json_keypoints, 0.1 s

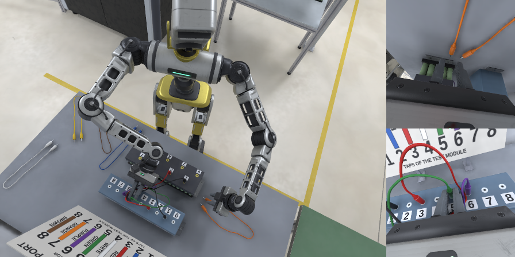R 579 -90 133, 84 -24 -49, -28 -96 0, 12. L 510 235 60, -14 -48 -87, 96 -27 0, 26. Base. Camera 717 92 1102, -46 0 -89, -19 98 9
{"right": {"points": [478.6, -60.9, 191.4, 583.5, -74.6, 132.6, 574.7, -105.1, 132.5]}, "left": {"points": [527.2, 292.2, 163.4, 532.3, 228.4, 59.4, 488.4, 240.9, 59.6]}, "base": [0.0, 0.0, 0.000]}

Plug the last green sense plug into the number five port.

{"right": {"points": [477.1, -61.0, 193.2, 583.6, -69.5, 134.5, 571.7, -110.5, 134.5]}, "left": {"points": [527.0, 292.3, 163.4, 532.2, 228.5, 59.4, 488.2, 241.0, 59.6]}, "base": [0.0, -0.1, 0.000]}
